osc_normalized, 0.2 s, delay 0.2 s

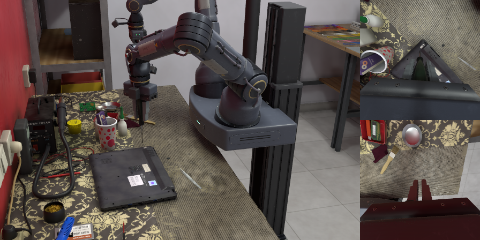R 341 -378 233, 0 0 -100, 0 -100 0, 8. L 396 91 150, -1 0 -100, -70 71 0, 26. Base. Camera 588 1452 747, -22 -89 -41, -97 23 1

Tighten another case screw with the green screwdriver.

[0.000, 0.000, 0.000, 0.000, 0.000, 0.000, 0.84, 0.026, 0.006, -0.006, -0.004, -0.006, 0.674, 1.00, 0.000, 0.000, 0.000]
